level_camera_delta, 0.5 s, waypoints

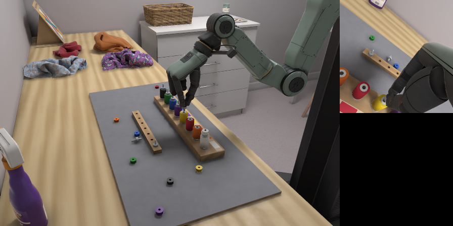R 43 402 805, -2 100 0, -93 -2 -36, 0, tips 20 43 149, 23 61 150, 8 54 76, -14 51 68. Camera 512, 0 48 88, 100 0 0

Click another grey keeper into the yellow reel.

R499511500t504513496i500497498m500499501r500499501
